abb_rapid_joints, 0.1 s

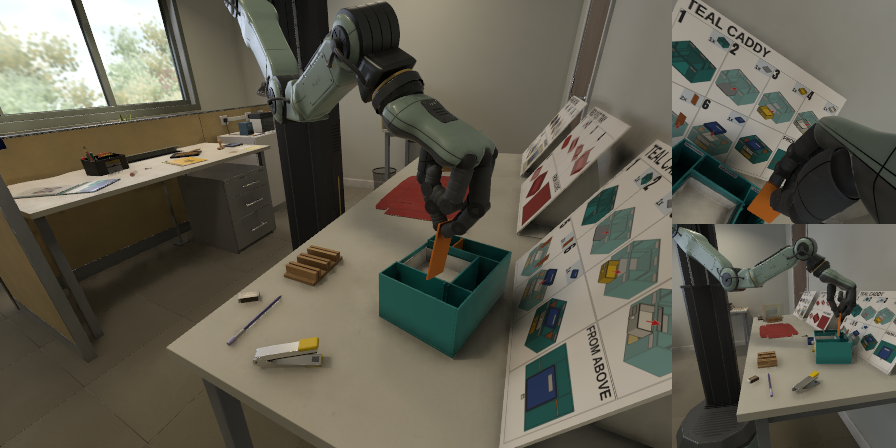R joints -58 43 66 11 -73 -18, 430 669 978, 0 1 -100, 24 97 1, 0, tips 20 46 148, 30 63 149, 8 63 150, -14 51 68. Torso joints 686. Base. Camera 820 756 1154, -75 -52 -41, -55 84 -7
MoveAbsJ [-58.1,42.9,66.3,11.3,-73.4,-17.6], vmax, fine, tool0;
g_MoveTo 0.0;
Set_thumb [19.6,45.9,147.8];
Set_index [30.3,63.4,149.5];
Set_middle [8.4,62.7,149.7];
Set_ring [-14.2,51.4,67.5];
Set_torso [686.5];
Set_base [0.0,0.0,0.0];

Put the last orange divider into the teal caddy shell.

MoveAbsJ [-57.9,42.5,66.5,12.1,-72.7,-18.3], vmax, fine, tool0;
g_MoveTo 0.4;
Set_thumb [20.5,58.2,143.2];
Set_index [29.2,58.4,147.3];
Set_middle [7.1,56.1,146.0];
Set_ring [-14.3,51.4,67.5];
